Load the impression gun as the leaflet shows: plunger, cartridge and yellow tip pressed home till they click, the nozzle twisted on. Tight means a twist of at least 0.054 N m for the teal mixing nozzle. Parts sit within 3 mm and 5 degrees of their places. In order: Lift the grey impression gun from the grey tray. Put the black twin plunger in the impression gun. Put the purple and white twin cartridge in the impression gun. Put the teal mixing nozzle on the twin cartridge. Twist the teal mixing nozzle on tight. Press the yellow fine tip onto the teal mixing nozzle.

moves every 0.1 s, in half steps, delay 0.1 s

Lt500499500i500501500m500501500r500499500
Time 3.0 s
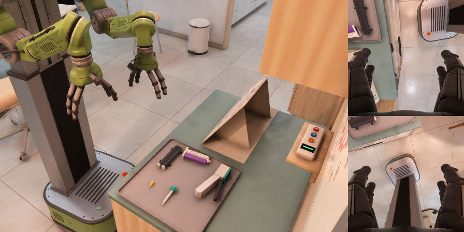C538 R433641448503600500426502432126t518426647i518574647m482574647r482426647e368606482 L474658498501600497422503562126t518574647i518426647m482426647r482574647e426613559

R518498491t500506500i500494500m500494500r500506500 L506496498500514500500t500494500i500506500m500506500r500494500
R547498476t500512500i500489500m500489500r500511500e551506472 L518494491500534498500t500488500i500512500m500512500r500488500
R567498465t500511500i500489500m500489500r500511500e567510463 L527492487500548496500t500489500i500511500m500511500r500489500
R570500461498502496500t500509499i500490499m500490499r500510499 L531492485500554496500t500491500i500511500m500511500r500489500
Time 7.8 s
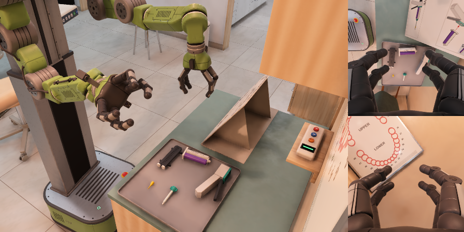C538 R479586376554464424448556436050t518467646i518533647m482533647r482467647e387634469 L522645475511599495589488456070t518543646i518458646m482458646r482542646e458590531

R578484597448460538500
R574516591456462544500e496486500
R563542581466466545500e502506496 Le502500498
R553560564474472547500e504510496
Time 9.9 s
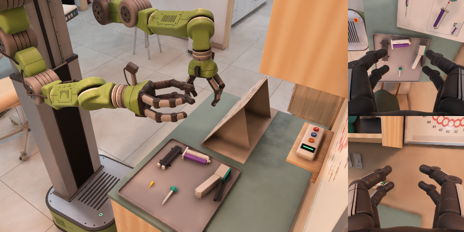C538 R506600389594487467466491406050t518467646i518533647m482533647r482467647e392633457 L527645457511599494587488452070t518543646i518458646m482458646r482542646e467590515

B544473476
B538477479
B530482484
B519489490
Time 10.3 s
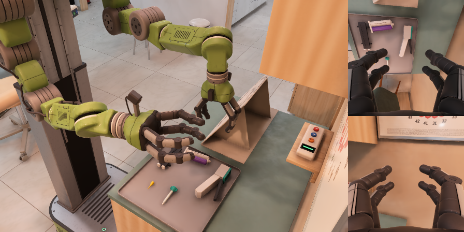C538 R508602360591488461460492409050t518467646i518533647m482533647r482467647e398633438 L534645427510599494583488446070t518543646i518458646m482458646r482542646e476590491

hold
hold
hold
hold
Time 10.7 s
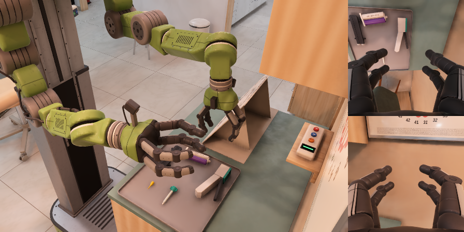C538 R507601354590487459458492410050t518467646i518533647m482533647r482467647e399633433 L534645420510599493582488444070t518543646i518458646m482458646r482542646e479590485

hold
hold
hold
hold
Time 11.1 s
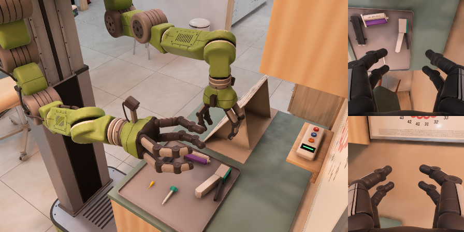C538 R508601355590487459458491410050t518467646i518533647m482533647r482467647e400633433 L534645421510599493582488444070t518543646i518458646m482458646r482542646e479590484

hold
hold
hold
R500502502 L500502502
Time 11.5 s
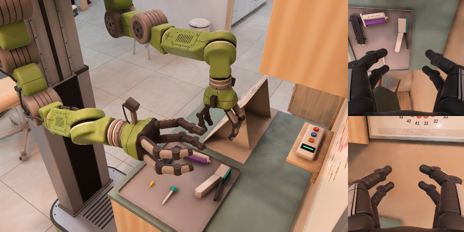C538 R507601355590487459458491410050t518467646i518533647m482533647r482467647e400633433 L534645421510599493582488444070t518543646i518458646m482458646r482542646e479590484

R500512500e502512498 L500512500e502512498
R500524500e502526498 L500524500e502526498
R498536502e502538498 L498536502e502538498
R498544502e500544500 L498544502e502542500
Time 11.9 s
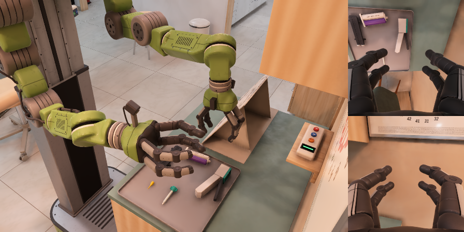C538 R508604355590487459458492410050t518467646i518533647m482533647r482467647e400635433 L534648420510599493582488444070t518543646i518458646m482458646r482542646e479593484

R498554504e500546500 L498554504e502548500
R498552502e500546500 L498552502e502550498
R498546502e502546498 L498546502e502548498
R500544502e502546498 L500542502e502546498
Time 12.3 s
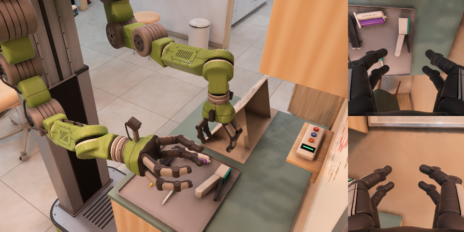C538 R507614355590487459458491410050t518467646i518533647m482533647r482467647e399645433 L534659421510599493582488444070t518543646i518458646m482458646r482542646e479603484

R500544502e502546498 L500544502e502546498
R498542502e502546498 L498542502e502544498
R498540502e502546498 L498542502e502544498
R498544502e502546498 L498544502e502546498
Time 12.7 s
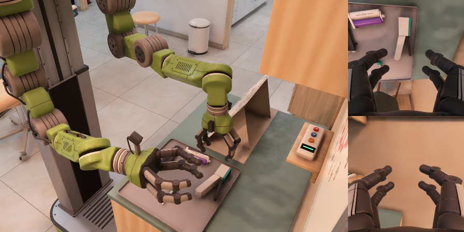C538 R508624355590487459458491410050t518467646i518533647m482533647r482467647e399655433 L534668420510599493582488444070t518543646i518458646m482458646r482542646e479612484

R498544502e502546498 L498546502e502546498
R498544502e502546498 L498544502e502546500
R500544502e502546498 L500544502e502546500
R500544502e502546498 L500544502e502546498
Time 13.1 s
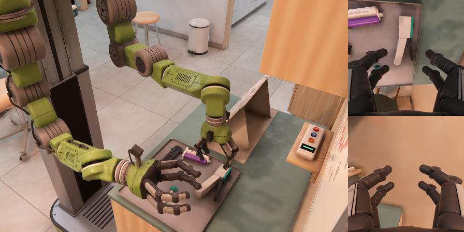C538 R507634355590487459458491410050t518467646i518533647m482533647r482467647e399665433 L534678420510599493582488444070t518543646i518458646m482458646r482542646e479622484

R498542502e502546498 L498542502e502544498
R498534502e502544498 L498534502e502540498
R498522502e504532496 L498522502e502530498
L500510502
